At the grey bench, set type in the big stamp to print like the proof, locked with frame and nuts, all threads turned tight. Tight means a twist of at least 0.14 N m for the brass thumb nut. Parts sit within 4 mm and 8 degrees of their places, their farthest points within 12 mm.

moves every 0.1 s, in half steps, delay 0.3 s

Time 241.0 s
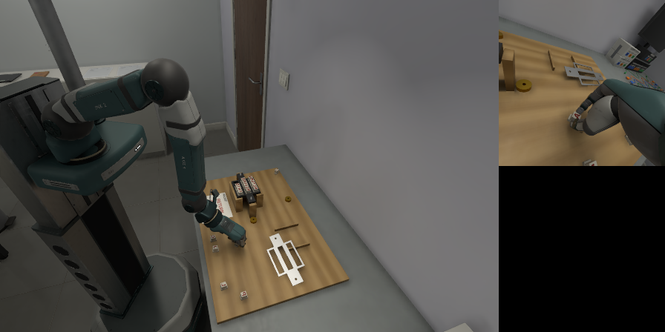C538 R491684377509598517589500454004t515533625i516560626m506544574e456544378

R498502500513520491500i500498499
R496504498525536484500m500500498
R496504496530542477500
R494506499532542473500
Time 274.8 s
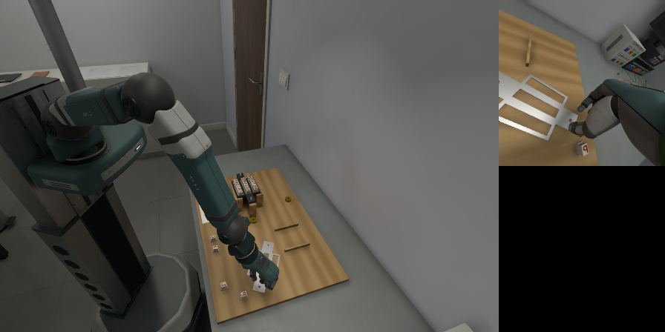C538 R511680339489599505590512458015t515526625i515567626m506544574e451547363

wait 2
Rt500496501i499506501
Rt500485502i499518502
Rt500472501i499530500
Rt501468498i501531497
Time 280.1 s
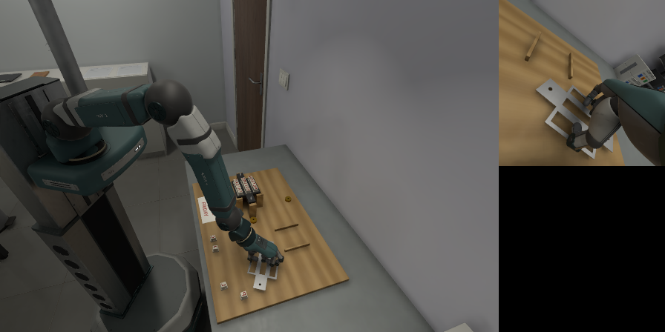C538 R514687360499600496597500477025t516519607i517575608m506544566e457550374

R480432590502484500500
R481432592502482502500
R481440596500480502500
R481452602502480500500
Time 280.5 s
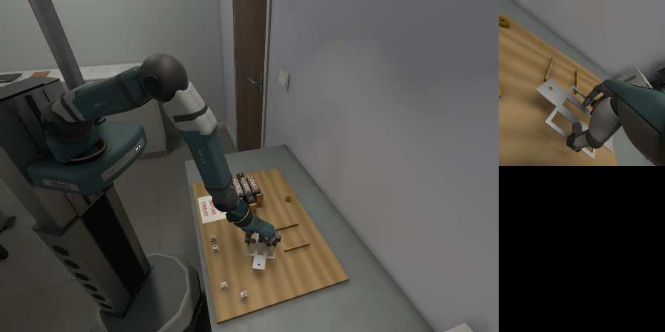C538 R511675374500600496599499486025t516519607i517575608m506544563e453537383

R480472608502478500500
R478488613502476502500
R477496615502476502500
R477498615502476500500
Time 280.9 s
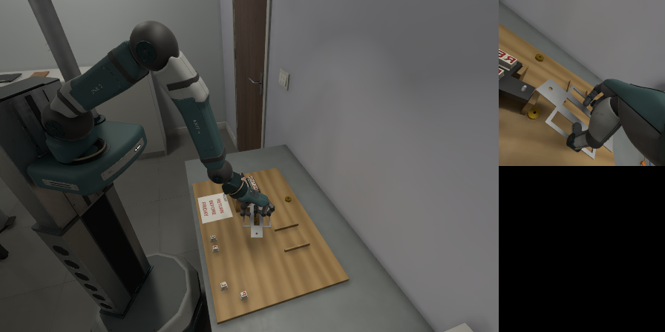C538 R507663394501600496600499500025t516519607i517575608m506544563e448527395

R478502607502476500500
R481504594502480500500
R485506576502484500500
R489508557502488500500
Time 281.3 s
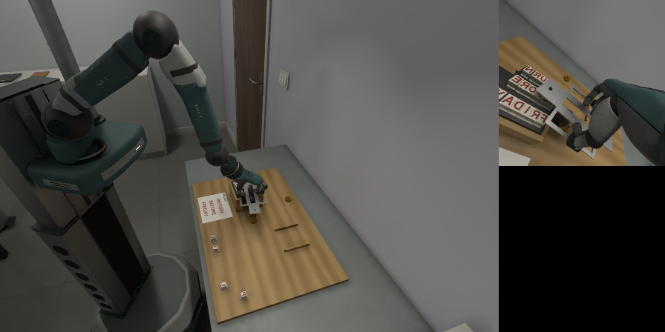C538 R503662414500600497599500516025t516519607i517575608m506544563e447526405

R492508541500492500500
R493506529500494502500
R496502516
R499500506
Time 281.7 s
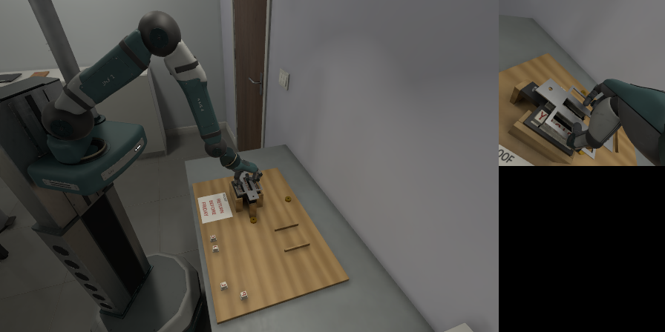C538 R500664431501600497596500529025t516519607i517575608m506544563e447527415

hold
hold
R500506500502502500500
R500510500
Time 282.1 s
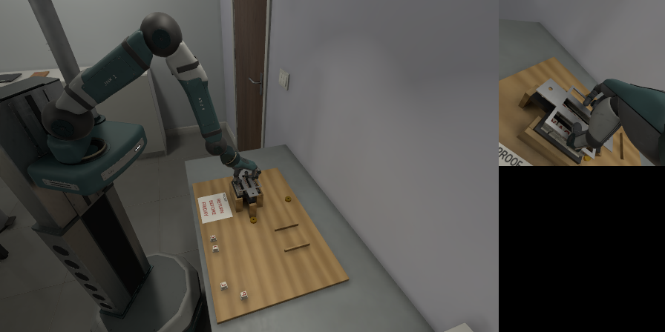C538 R499664434500600497595501531025t516519607i517575608m506544563e446528416

R500510500502502500500
R500508500t501510497i501490497m500501500
Rt500504499i500496499
Rt500499500i500501500m500499500
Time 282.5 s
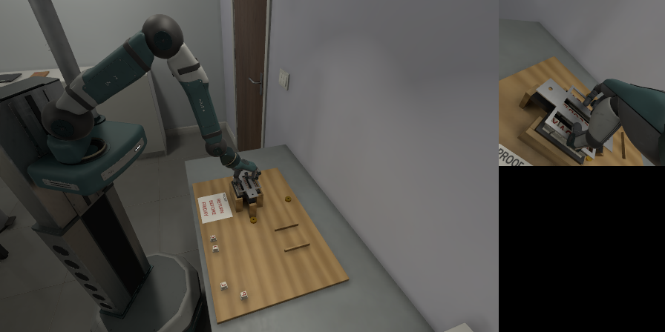C538 R499666434500600498596500529025t516519607i517575608m506544563e447529416

Rt499497501i500503500m500499500
Rt499496502i500504500
Rt500497501m500500503
Ri499502500m500500506
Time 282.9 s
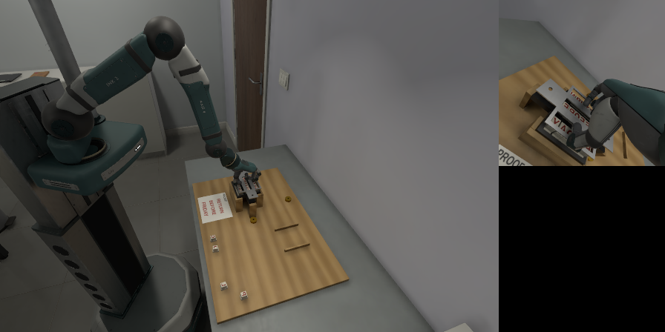C538 R499667434500600498596500529026t516518607i517575608m506544563e448530416

Rt500499499m500501507
R500498500t499498501i499502502m500500506
R500488500m500500506
R500480500
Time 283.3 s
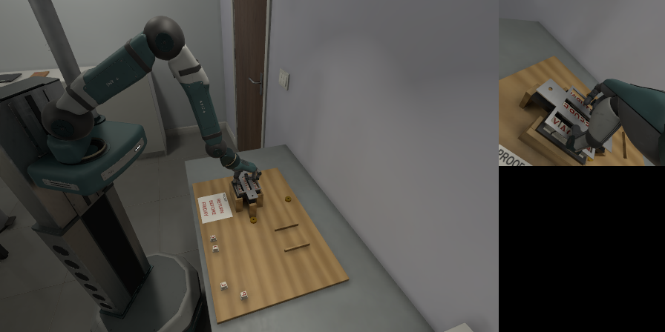C538 R499667434500600498596500529031t516515608i516579608m506544568e448529416

R500474500i500500501
R498476500
R500484500
hold
